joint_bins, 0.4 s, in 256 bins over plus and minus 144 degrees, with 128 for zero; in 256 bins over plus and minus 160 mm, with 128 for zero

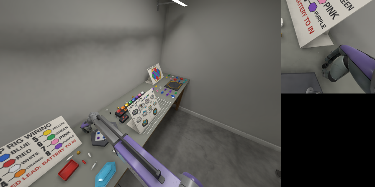R joints -35 81 272 30 -55 -54, 671 540 886, 0 1 -100, 23 97 1, 27, tips 15 26 122, 24 69 123, 6 69 123, -8 31 78, -18 32 70. Torso joints 706. Base. Camera 43 154 1703, 80 -17 -57, -21 -98 0

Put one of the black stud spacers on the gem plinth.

128 128 128 128 128 128 65 128 130 128 128 126 128 128 125 128 128 128 128 128 128 128 128 128 128 128
